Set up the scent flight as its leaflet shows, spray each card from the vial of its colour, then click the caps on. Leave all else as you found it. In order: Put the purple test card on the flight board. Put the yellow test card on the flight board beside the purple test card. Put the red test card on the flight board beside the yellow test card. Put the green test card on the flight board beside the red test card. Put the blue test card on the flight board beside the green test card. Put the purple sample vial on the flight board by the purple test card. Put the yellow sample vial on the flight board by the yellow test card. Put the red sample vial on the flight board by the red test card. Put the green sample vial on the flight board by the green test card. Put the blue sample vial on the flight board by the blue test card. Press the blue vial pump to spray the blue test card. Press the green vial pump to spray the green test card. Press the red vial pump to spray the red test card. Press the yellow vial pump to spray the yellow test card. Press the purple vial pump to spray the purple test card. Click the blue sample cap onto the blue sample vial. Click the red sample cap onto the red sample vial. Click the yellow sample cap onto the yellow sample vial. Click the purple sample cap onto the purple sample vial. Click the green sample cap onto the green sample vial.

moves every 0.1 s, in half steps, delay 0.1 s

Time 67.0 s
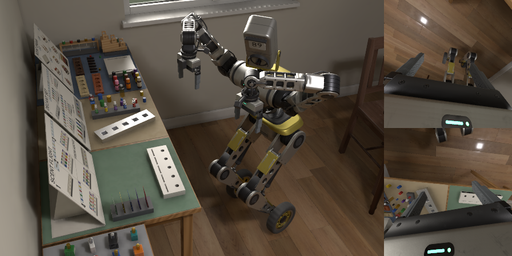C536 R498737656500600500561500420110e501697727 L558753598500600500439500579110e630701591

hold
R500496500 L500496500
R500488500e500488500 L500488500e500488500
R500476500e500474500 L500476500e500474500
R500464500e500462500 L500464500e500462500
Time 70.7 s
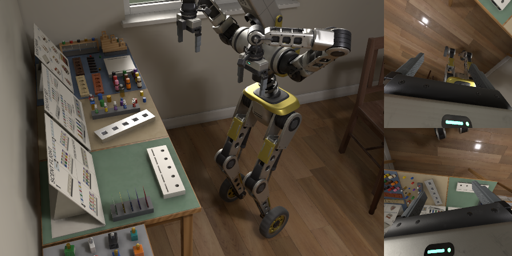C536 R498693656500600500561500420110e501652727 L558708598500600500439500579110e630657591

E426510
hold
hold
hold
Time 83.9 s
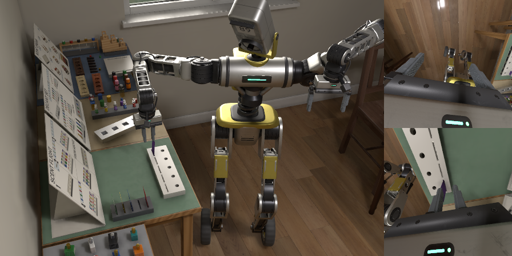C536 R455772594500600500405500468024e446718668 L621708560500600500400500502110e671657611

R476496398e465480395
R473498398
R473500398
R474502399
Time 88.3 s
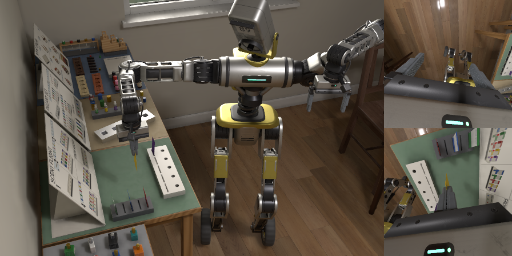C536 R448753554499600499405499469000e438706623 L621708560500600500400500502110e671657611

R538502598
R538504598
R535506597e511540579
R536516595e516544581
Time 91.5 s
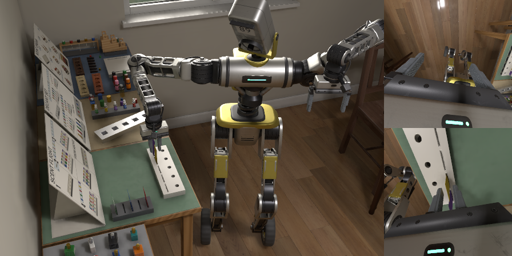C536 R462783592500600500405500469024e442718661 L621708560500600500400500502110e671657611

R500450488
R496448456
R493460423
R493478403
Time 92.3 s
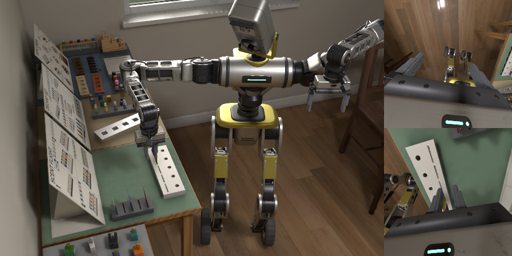C536 R460772562500600501405500469024e437710629 L621708560500600500400500502110e671657611

R491500397e516474403
R492502398e522470406
R493504400
R493508416
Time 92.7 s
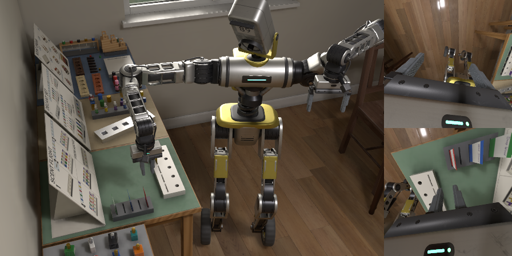C536 R459772542500600501405500469024e440706613 L621708560500600500400500502110e671657611

R495510438
R495508464
R497506483
R499504494
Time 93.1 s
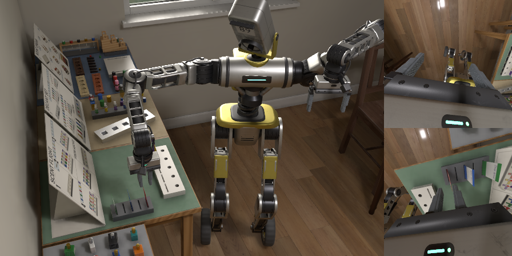C536 R458774531500600500405500469024e445704600 L621708560500600500400500502110e671657611

hold
hold
hold
R500514500
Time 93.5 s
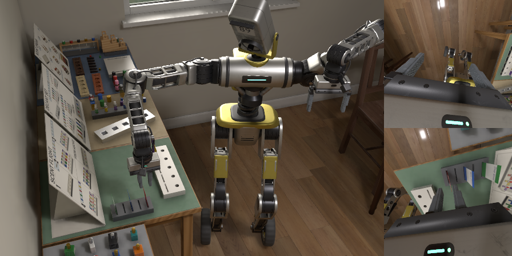C536 R458774530500600500405500469024e445704600 L621708560500600500400500502110e671657611

R501526497499502498500
R499536498
R499538498
R500530500
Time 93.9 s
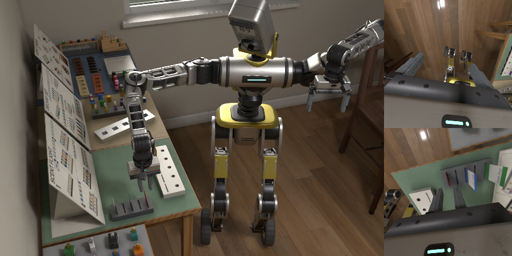C536 R458780530501600500405501469024e446706599 L621708560500600500400500502110e671657611

R500518500
hold
hold
R500500500498500501476
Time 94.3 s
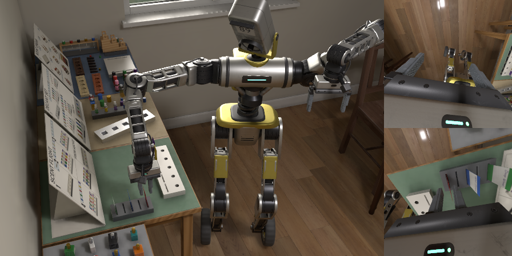C536 R458783530501600500405501469024e446707598 L621708560500600500400500502110e671657611

hold
hold
hold
R500496500
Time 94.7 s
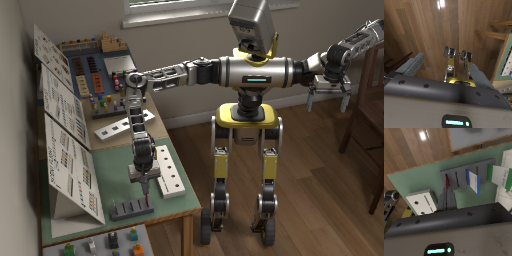C536 R458783530500600499405500469000e446707598 L621708560500600500400500502110e671657611

R500472500
R500444500
R500420500
R502408503
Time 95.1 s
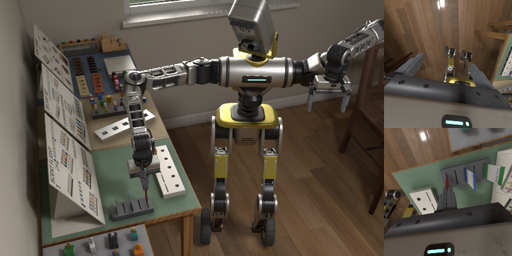C536 R458775530500600499405500469000e445706600 L621708560500600500400500502110e671657611

R505406516
R508416537
R510442566e479488556
R515468586
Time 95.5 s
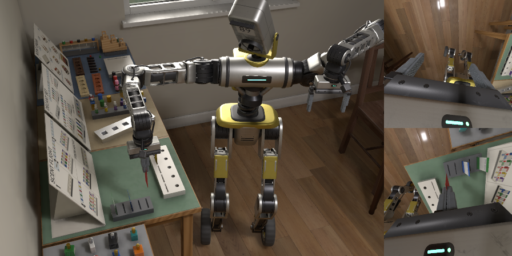C536 R459756535500600498405500469000e443701605 L621708560500600500400500502110e671657611

R519486597
R518496600
R517502601
R518506600
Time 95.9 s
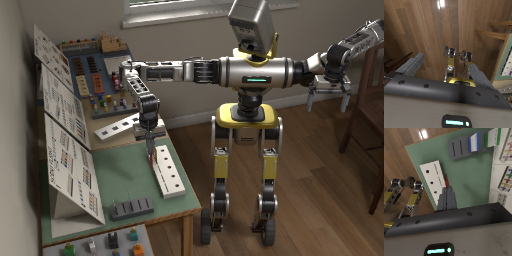C536 R463753558500600498405500469000e437707626 L621708560500600500400500502110e671657611

R519518597
R518534591
R512562565
R507582535
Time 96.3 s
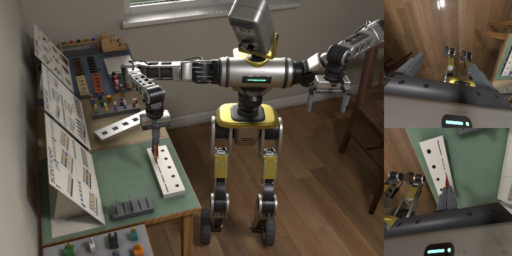C536 R467758575500600498405499469000e437714639 L621708560500600500400500502110e671657611

R502580515
R500564504
R500540500
R500520500
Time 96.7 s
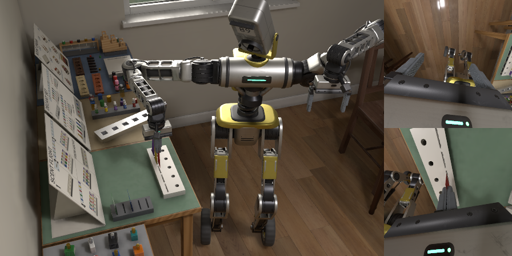C536 R467774578500600499405500469000e438716645 L621708560500600500400500502110e671657611

R500506500500500500500
hold
hold
hold
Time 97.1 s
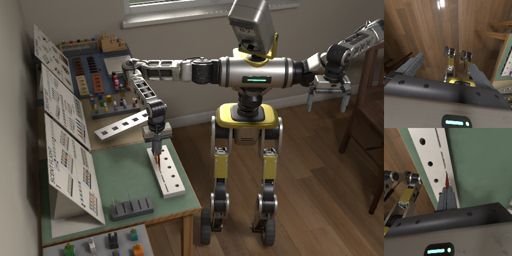C536 R467775578500600499405500469000e438716645 L621708560500600500400500502110e671657611

hold
R502508499
R501518497
R499518498
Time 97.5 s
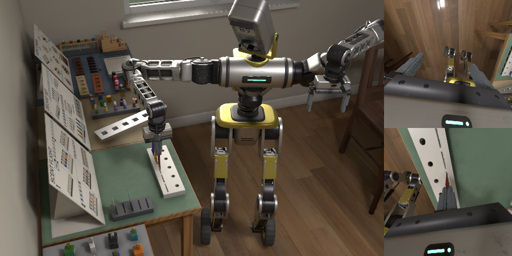C536 R467776578500600499405500469000e438715644 L621708560500600500400500502110e671657611

R500514500
R500512500
R502510499
R500506500
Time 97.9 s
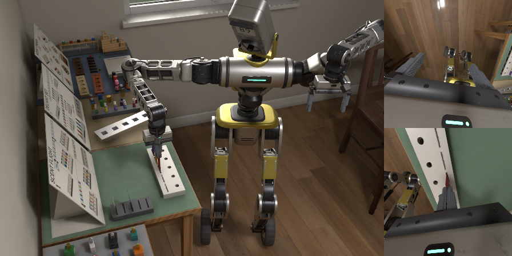C536 R467780578500600499405500469000e438715644 L621708560500600500400500502110e671657611

hold
hold
hold
R500510500
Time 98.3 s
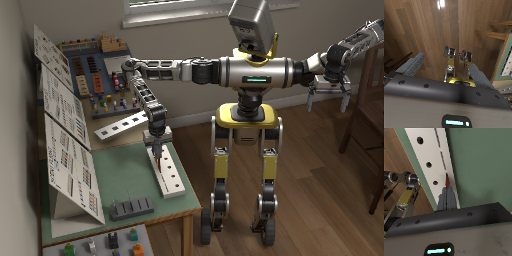C536 R467780578500600499405500469000e438715644 L621708560500600500400500502110e671657611

R500520500503500501524
R500516500
R500506500500500500500
hold
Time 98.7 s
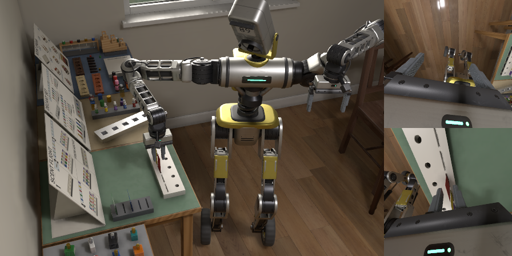C536 R467783578500600501405500469024e437715642 L621708559500600500400500502110e671657611

R500496500
R498470497
R492446486
R473446458
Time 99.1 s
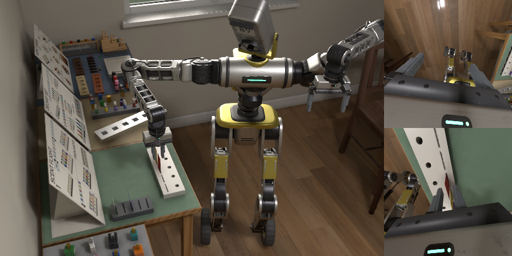C536 R466777577500600500405500469024e438715643 L621708560500600500400500502110e671657611

R453462426
R441480409
R438492404
R438498404e506466418 Le500498500
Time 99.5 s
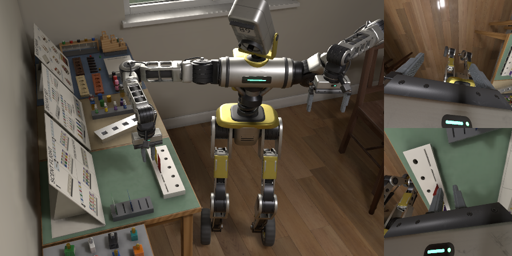C536 R455772560500600501405501469024e437710629 L621708560500600500400500502110e671657611

R438500404
R435498403
R437502407
R440502408498498501500
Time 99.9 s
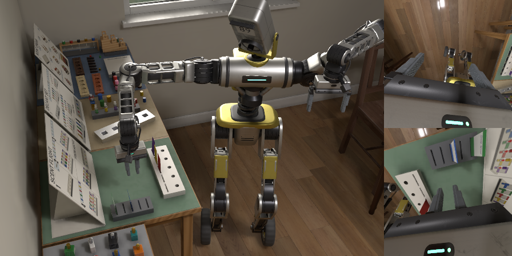C536 R444771542501600501405501469024e440705615 L621708560500600500400500502110e671657611

R442504411
R450508425
R461510440
R473512460
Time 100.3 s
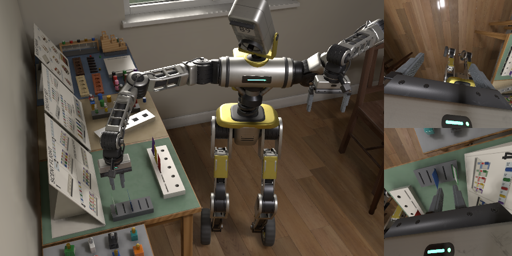C536 R432772524501600500405501469024e448704595 L621708559500600500400500502110e671657611

R486510480
R494506494
R497502499501500502500
hold
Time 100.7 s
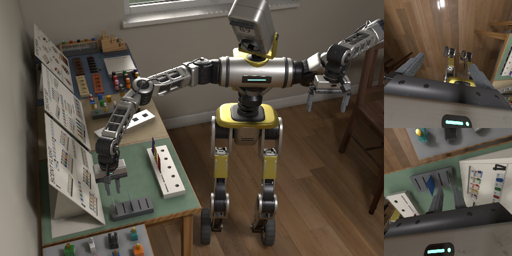C536 R430774521500600500405500469024e453707588 L621708560500600500400500502110e671657611

hold
R498514501
R498526504498500501500
R499536503
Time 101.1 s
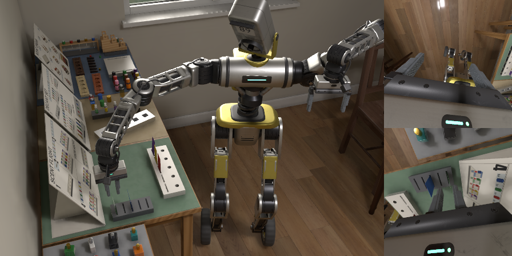C536 R430776521500600500405500469024e453708588 L621708560500600500400500502110e671657611

R499538503
R500530500
R500518500
hold
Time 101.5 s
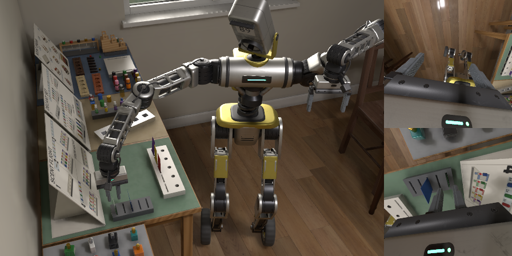C536 R429782521500600500405500469024e453710587 L621708560500600500400500502110e671657611

R500502500
R500500500500500500476
hold
hold
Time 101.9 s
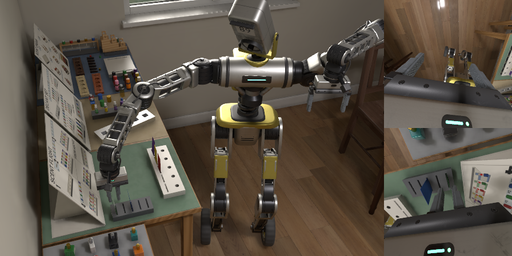C536 R430783521500600500405500469004e453711587 L621708560500600500400500502110e671657611

hold
R498496501
R500470500
R500438500
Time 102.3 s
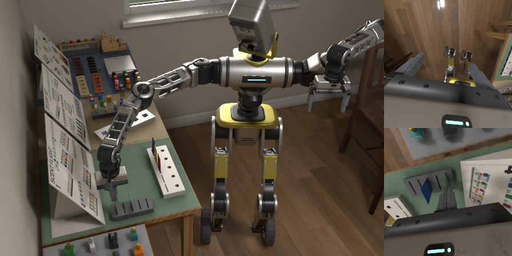C536 R429782521500600500405500469000e453711587 L621708560500600500400500502110e671657611

R500410500
R505396504
R522402522
R541422543e466458561
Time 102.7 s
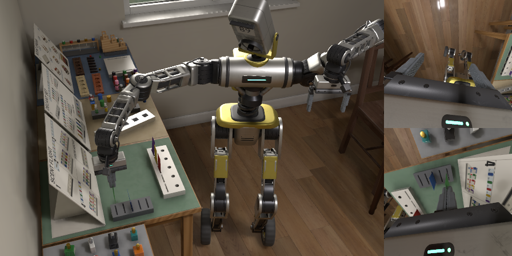C536 R430763522500600500405499469000e452703590 L621708559500600500400500502110e671657611

R560452565e459472581
R574476577e459496586
R580492583e465512583
R580500583
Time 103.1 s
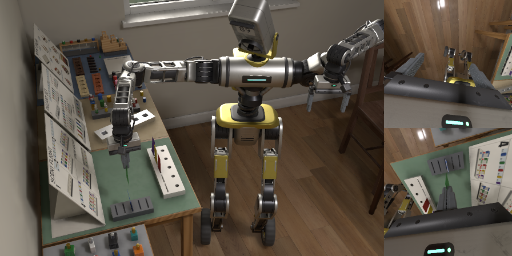C536 R444753536499600499405499468000e443698606 L621708560500600500400500502110e671657611

R582504582
R582506582
R580512583
R575526579
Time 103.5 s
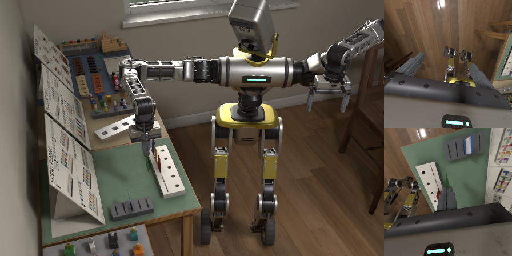C536 R461754553499600499405499469000e438703620 L621708560500600500400500502110e671657611

R557558559
R538584538
R518586520
R507570508
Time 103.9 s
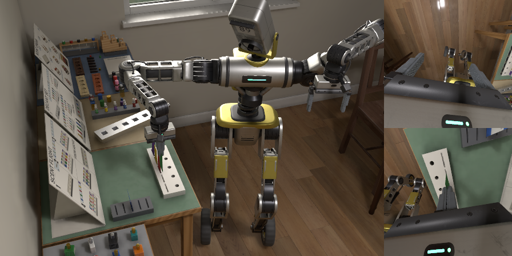C536 R471767564499600500405499469000e437708627 L621708560500600500400500502110e671657611

R501546502
R500524500
R500510500
hold
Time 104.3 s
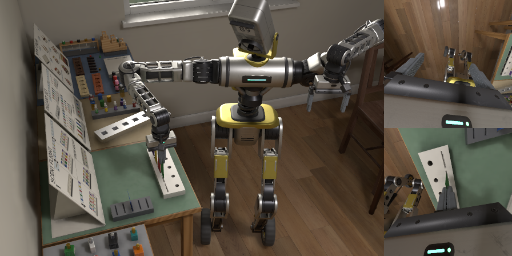C536 R471775565499600500405500469000e437709627 L621708560500600500400500502110e671657611

hold
hold
hold
R501508497
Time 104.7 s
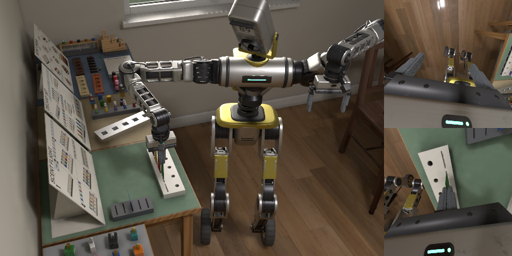C536 R471776565500600500405500469000e437709627 L621708560500600500400500502110e671657611

R500514496499502498500
R501516497
R500514500500500500500
R500512500
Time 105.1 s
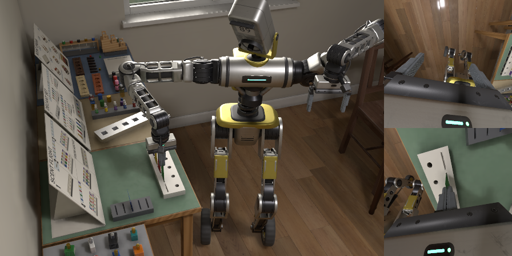C536 R472778564500600500405500469000e437709626 L621708560500600500400500502110e671657611

R500510500
R500508500
hold
hold
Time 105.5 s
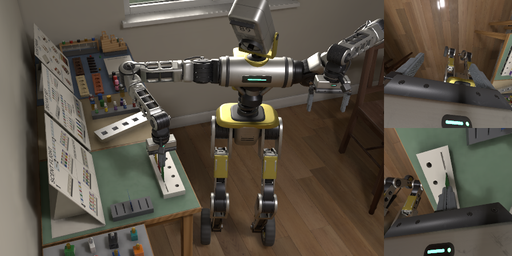C536 R472779564500600500405500469000e437709626 L621708560500600500400500502110e671657611

R499504498
R501502497
R501504497
R501506497
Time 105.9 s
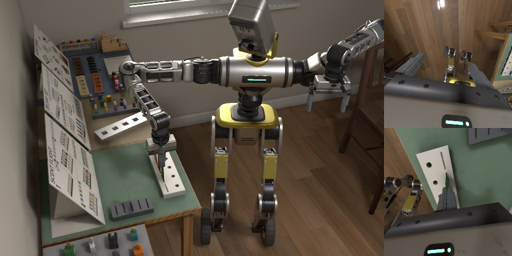C536 R471779564500600500405500469000e437709626 L621708560500600500400500502110e671657611

hold
hold
R500506500
R498506501
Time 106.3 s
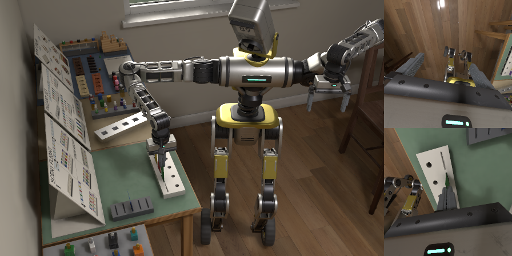C536 R472779564500600500405500469000e437709625 L621708560500600500400500502110e671657611

hold
R498506497
R500506496
R502506496
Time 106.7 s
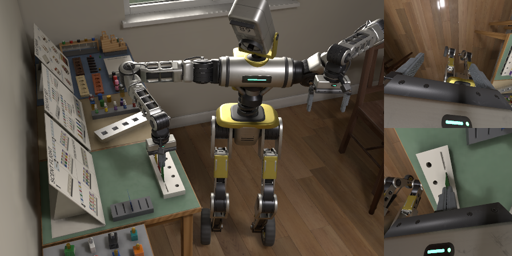C536 R471779564500600500405500469000e437709626 L621708560500600500400500502110e671657611

R503506498
R502506499
hold
R499506498
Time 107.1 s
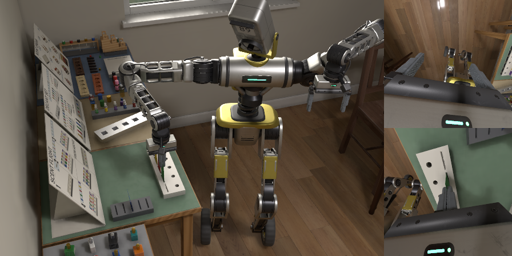C536 R472779564499600500405500469000e437709625 L621708560500600500400500502110e671657611

hold
hold
R499500498
R499496498
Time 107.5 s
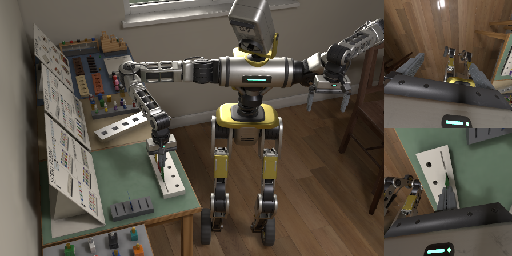C536 R471779564500600500405500469000e437709625 L621708560500600500400500502110e671657611

R500494500
R500496504
R499500503
R500504500
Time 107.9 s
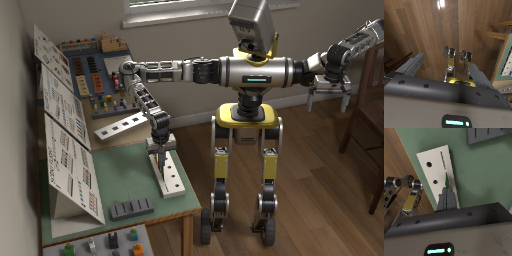C536 R471779564500600500405500469000e437709627 L621708560500600500400500502110e671657611

R500508500
R500508500
R500506500
hold
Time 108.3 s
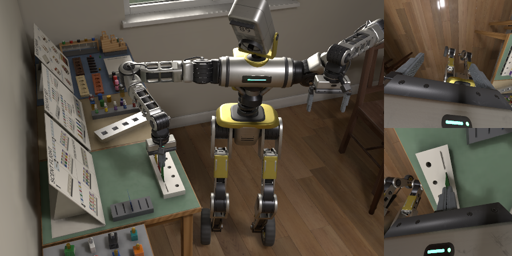C536 R471780564500600500405500469000e437710626 L621708560500600500400500502110e671657611

hold
hold
R500510500
R500520500500500500524
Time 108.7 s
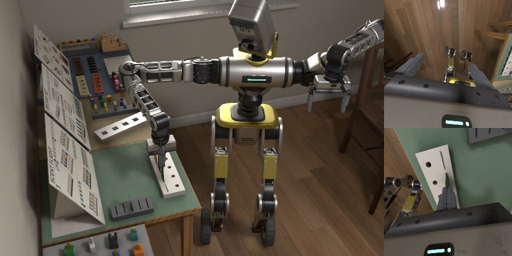C536 R471780564500600500405500469000e437710626 L621708560500600500400500502110e671657611

R500516500
R500506500
hold
R500496500
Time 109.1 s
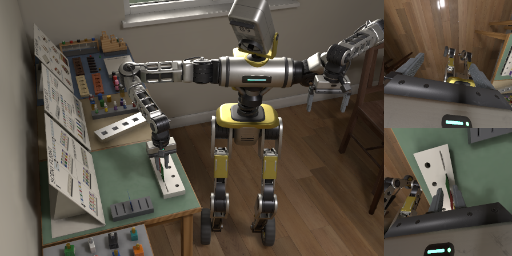C536 R471783564500600500405500469024e437710625 L621708560500600500400500502110e671657611

R499474498
R495452491
R478448469
R458458443
